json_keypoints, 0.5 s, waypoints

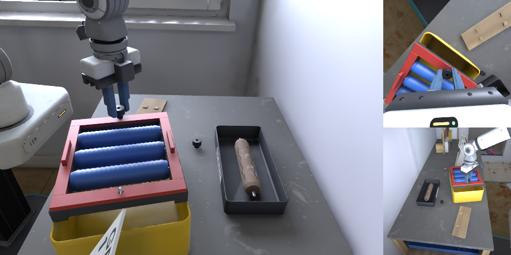R 484 -111 169, -1 0 -100, 46 89 0, 24. Camera 713 -589 482, -11 81 -58, 99 16 3
{"arm": {"points": [485.4, -111.4, 289.1, 474.2, -130.7, 169.2, 494.4, -92.0, 169.0]}}

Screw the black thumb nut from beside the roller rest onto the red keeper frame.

{"arm": {"points": [484.6, -111.3, 288.2, 475.7, -117.1, 168.2, 491.8, -104.8, 168.1]}}
